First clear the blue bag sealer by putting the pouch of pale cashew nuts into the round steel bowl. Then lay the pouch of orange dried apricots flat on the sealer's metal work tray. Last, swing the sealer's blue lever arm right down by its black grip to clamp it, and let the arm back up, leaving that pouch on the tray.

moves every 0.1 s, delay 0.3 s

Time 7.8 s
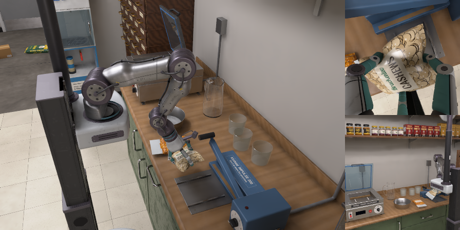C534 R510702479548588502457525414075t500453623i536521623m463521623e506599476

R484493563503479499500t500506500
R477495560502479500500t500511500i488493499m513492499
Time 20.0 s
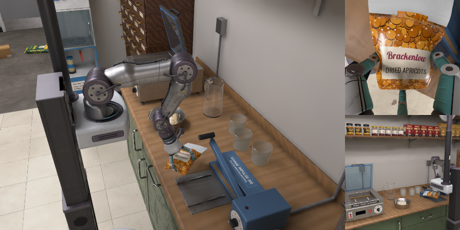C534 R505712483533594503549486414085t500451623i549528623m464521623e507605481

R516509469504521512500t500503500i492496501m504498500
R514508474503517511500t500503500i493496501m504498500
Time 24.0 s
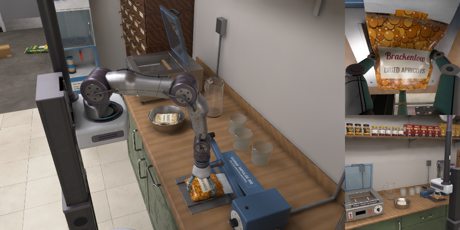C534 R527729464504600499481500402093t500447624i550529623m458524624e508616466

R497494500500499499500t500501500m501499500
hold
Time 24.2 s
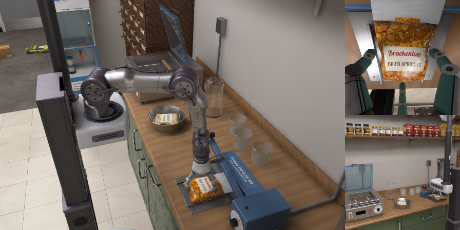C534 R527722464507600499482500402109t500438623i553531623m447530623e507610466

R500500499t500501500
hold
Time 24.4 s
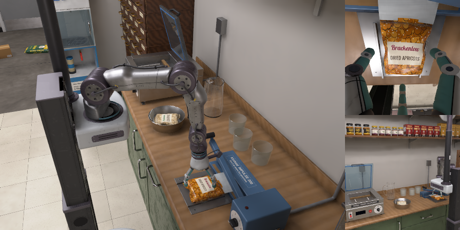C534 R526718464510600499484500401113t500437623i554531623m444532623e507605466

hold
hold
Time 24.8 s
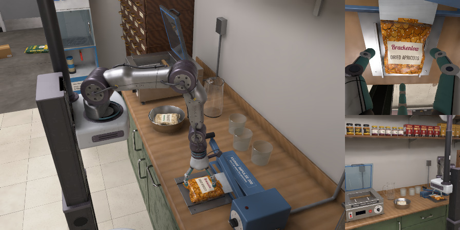C534 R526718464510600499484500401111t500438623i554531623m446531623e507605466

R489470512496482488500i489494500m511493500
R488468513495480487500t500509500i489494500m511494500
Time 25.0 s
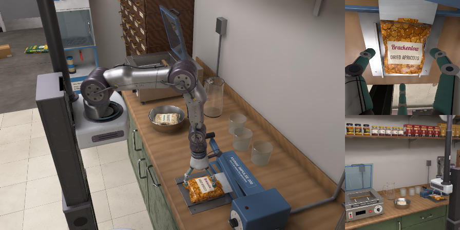C534 R526718464510600499484500401111t500438623i554531623m446531623e507605466

R489467514494479487500t500505500i489494500m511494500
R490468515494479487500t500504500i489494500m511494500
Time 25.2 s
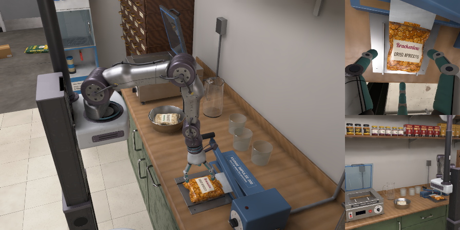C534 R525713466517598498495499400102t500442623i550529623m450529623e506600467

R491472521494479487500t500505500i489494500m511494500
R493475527494478488500t500507500i489494500m511494500
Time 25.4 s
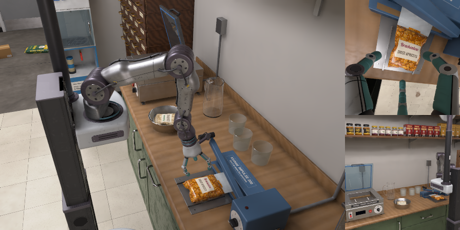C534 R522704470530595498513494401083t500450623i541524623m459524623e504594470

R496481533495479490500t500509500i490494500m510494500
R498486537497481492500t500509500i496498500m504498500
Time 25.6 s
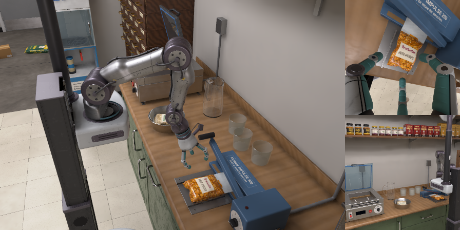C534 R520697473539592499528487405071t500453623i535520623m466520623e502588472

R500489539498481493500t500512500i496498500m504498500
R501491539498482494500t500512500
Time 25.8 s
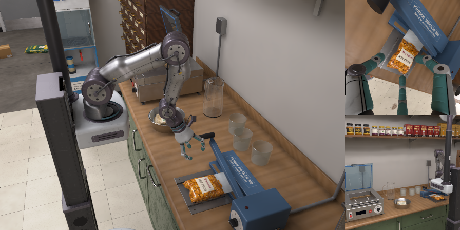C534 R519692479547588502542480411059t500457623i529516623m472516623e501585477

R505496534499485495500t500503500i494496499m506496499
R510502527499489496500t500511496i481489493m518490493
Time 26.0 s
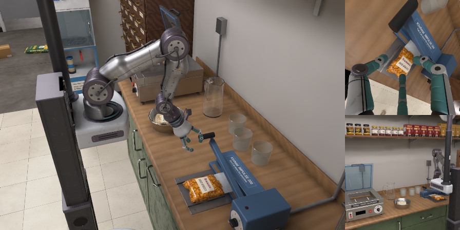C534 R519689488551586507552475419050t500463623i525515623m475514623e500584483

R513508517500494498500t500505499i494497499m505497499
R514511509t500514496i488493495m511493495
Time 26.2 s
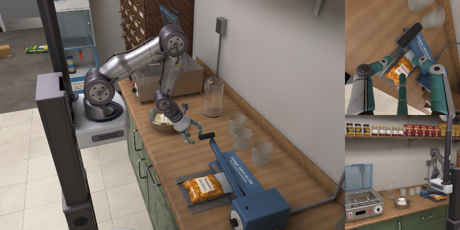C534 R519688496554583512562471427042t500471623i524514623m477513623e498583489

R514512506t500497502i510506503m490506503
R512513505i510506503m490506503
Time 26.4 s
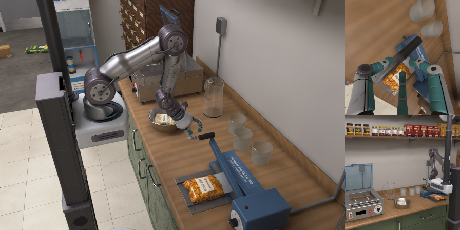C534 R522689501555582515566469431025t500475621i514508620m486508620e498584493

R507516505m489506504
R502520505501500500500m494504502
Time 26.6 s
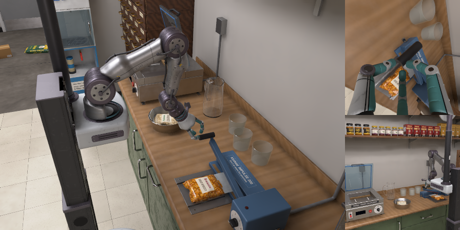C534 R525691503555582516566469432017t500481620i511507619m488507619e499586494

R499523506m498501501
R499525506501499501500i500500501
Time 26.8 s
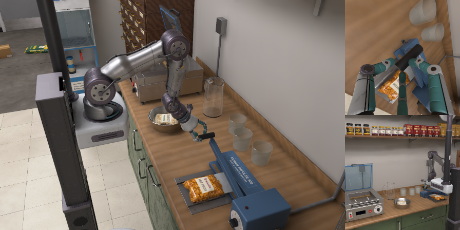C534 R528694504555582516566470432035t500475623i520511622m479512622e500589495

R499526505m501499500
R499527504501500501500
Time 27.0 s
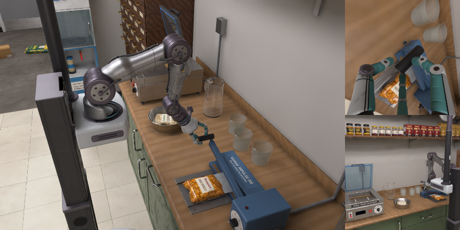C534 R528698505555582517566470431041t500474623i523514623m476514623e501593496

R499526503i498499501
R499524502501500501500
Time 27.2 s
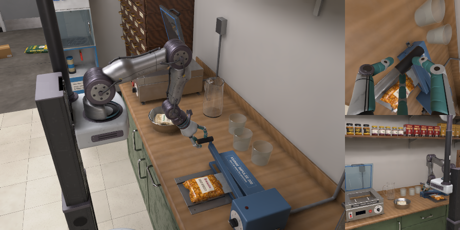C534 R527704507555582518567470432041t500474623i524514623m476514623e502598498

R500520501i496498500
R500515500i495497500
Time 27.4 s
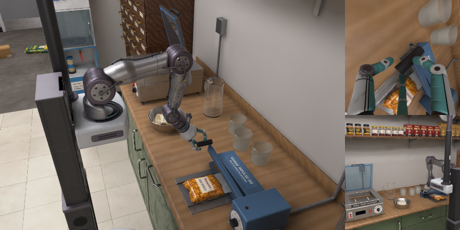C534 R527709508555582519567471432042t500474623i526515623m477513623e503604499

Ri494496500
R501505499i493496499
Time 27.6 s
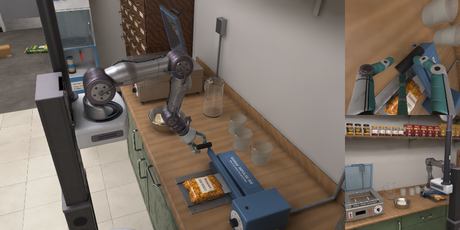C534 R526713509555581519567471431042t500474623i526515624m477513623e504609500

hold
Ri492496499
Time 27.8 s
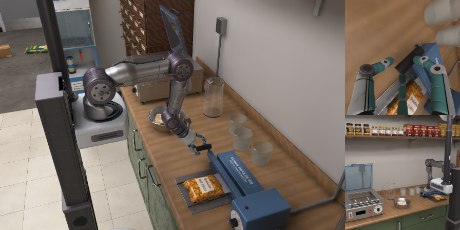C534 R526715509555581519567471432042t500474623i526515624m477513623e504612500

R500502498
Ri492495499
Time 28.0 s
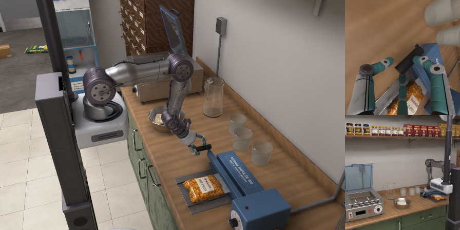C534 R526716509555581520567471432042t500474623i526515624m477513623e504612500

R500504498i491495498
R500505499
R501505499i490494498
R500505498i490494497
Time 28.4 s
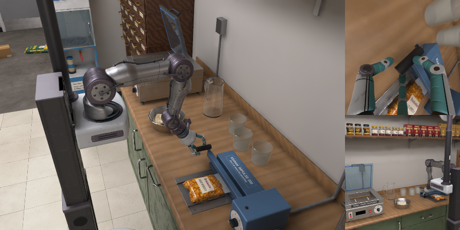C534 R526716509555581520567471432042t500474623i526515624m477513623e504612500

R500506498i490494497
R500506498
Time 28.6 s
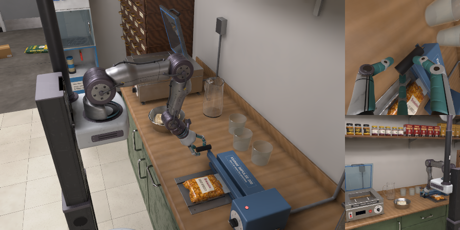C534 R526716509555581520567471432042t500474623i526515624m477513623e504613500

R499506498i489494497
R499507498
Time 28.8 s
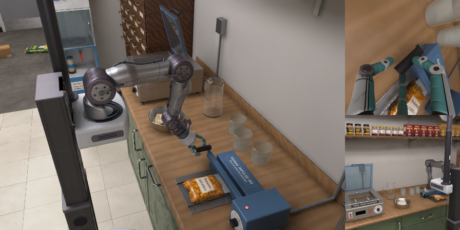C534 R527717509555581520567471432041t500474623i525514624m477513623e504614500

R500508498i487493497
R501500499500500501500
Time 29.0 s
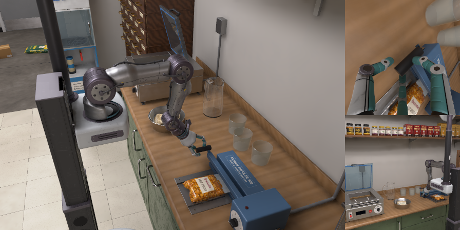C534 R527717509555581520567471432041t500474623i525514623m477513623e504614500

Ri485491497
hold
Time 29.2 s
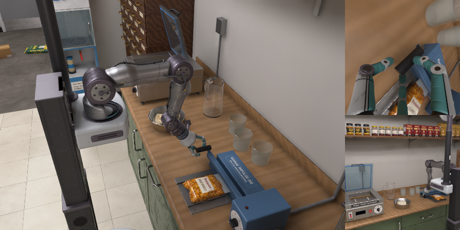C534 R526717509555581520567471431042t500474623i526515623m477513623e504615500

Ri487492497
hold
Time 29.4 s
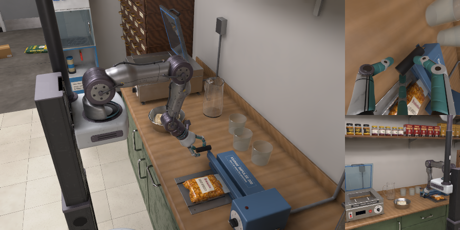C534 R527717509556580520567471431042t500474623i526515623m477513623e504614500

hold
Ri488493496
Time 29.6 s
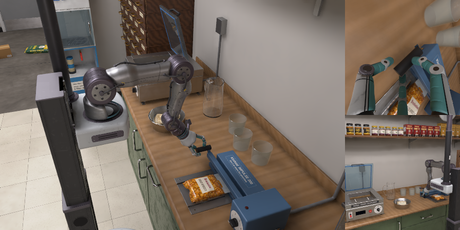C534 R527717510556580520567471431040t500474623i523513623m477513623e504614500

R497499496499500503500t500489500i499499498m490506500
R495493494t500477500i512507500m480512500
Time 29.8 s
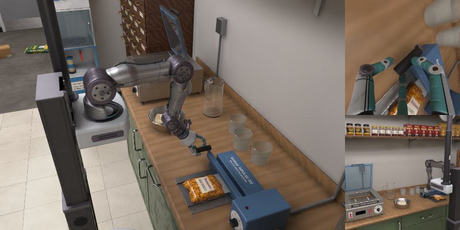C534 R527717510556580520567471431040t500474623i523513624m477513623e504614500

R494488492499501502500t500467500i526515501m471517500
R495485491t500470500i534520499m472516499
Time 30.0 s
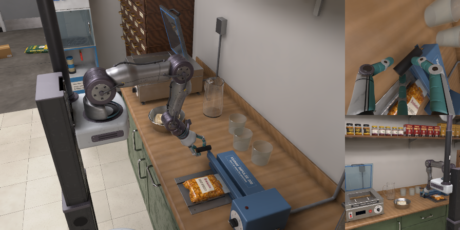C534 R527717510556580520567471431040t500474623i523513624m477513623e504614500

R496484490499500501500i529517496
R496483489498500501500i517510494
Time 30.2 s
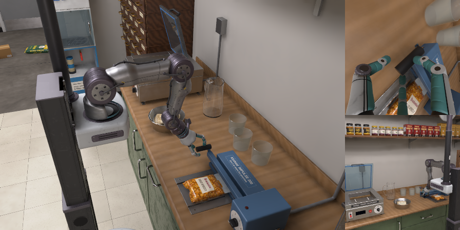C534 R526715509555581519567471432057t500463623i528516623m469518624e504612500

R497484489t500496499
R498486490499501501500i493496505
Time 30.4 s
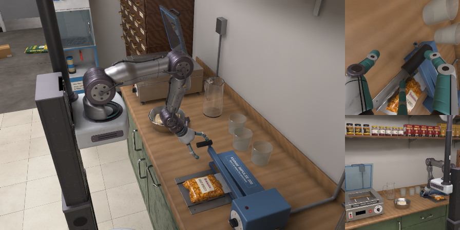C534 R525711507555581519567471431106t500441624i553531624m450529625e504608499

R498487492t500499500i492495505
R498490494500501501500i492495504
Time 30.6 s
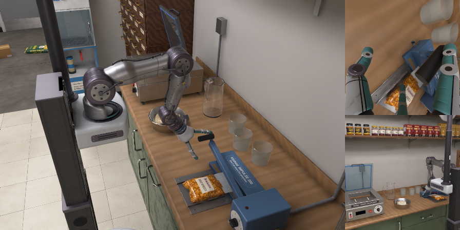C534 R524707505555581518567469432119t500433624i574543615m442534623e504605498

R497488495i493496502
R495481495i494497500
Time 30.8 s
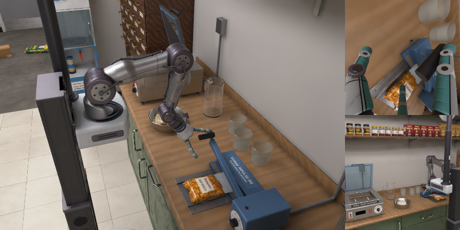C534 R523705504555582517567469432119t500432623i571541617m441534623e504601497

R489474493i497498499
R481469491i501500499
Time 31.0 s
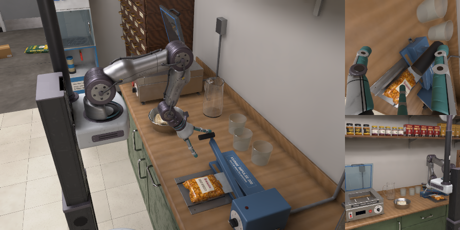C534 R523702503555582517567469432119t500431623i565538621m441534623e503599496

R484466493500500500500
R496465496
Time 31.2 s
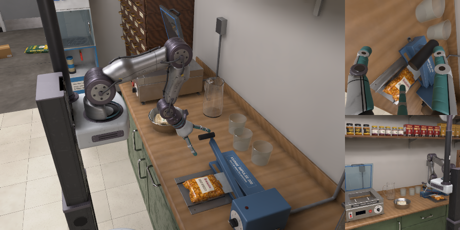C534 R522698502555582516566469432119t500431623i558534624m441534623e502595495

R505469498
R506476499500500500500
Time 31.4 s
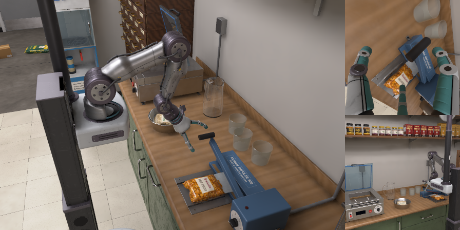C534 R520693501555582516566469432119t500432623i558533623m441534623e500588494

R504484499
hold
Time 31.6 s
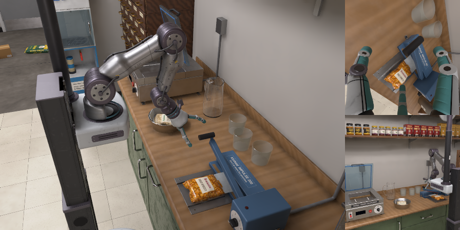C534 R517684500555582516566469432119t500432623i559534623m441534623e495580493

hold
hold
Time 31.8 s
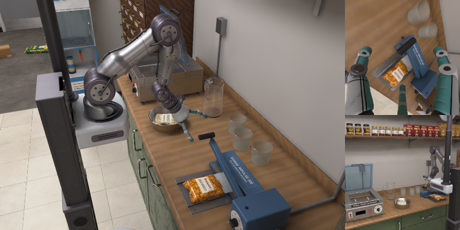C534 R518679500555582516566469432119t500432623i559534623m441534623e491574492

hold
hold
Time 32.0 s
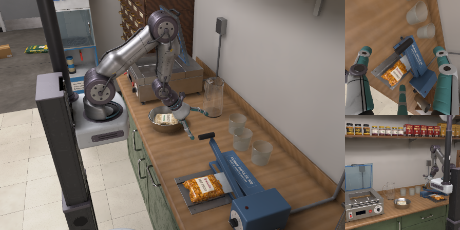C534 R519676500555582516566469432119t500432623i559534623m441534623e490572491

R500500498
hold
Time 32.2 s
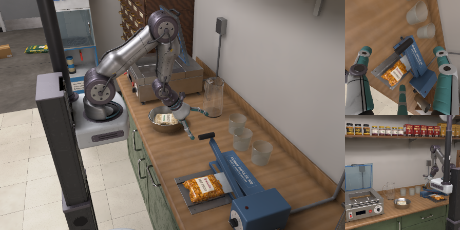C534 R519677500555582516566469432119t500432623i559534623m441534623e490572491

hold
hold
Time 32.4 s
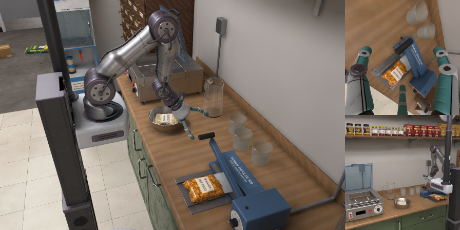C534 R519677500555582516566469432119t500432623i559534623m441534623e490572491

hold
hold
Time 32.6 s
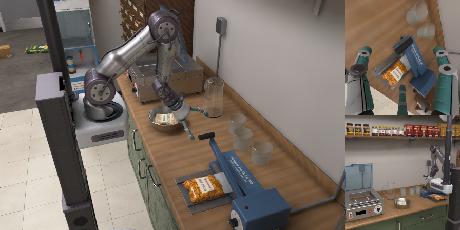C534 R519677500555582516566469432119t500432623i559534623m441534623e490572491

hold
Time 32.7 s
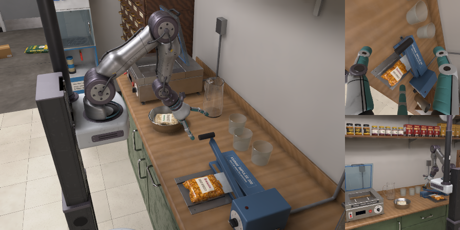C534 R519677500555582516566469432119t500432623i559534623m441534623e490572491

hold
hold
hold
hold
hold
R500500498
done
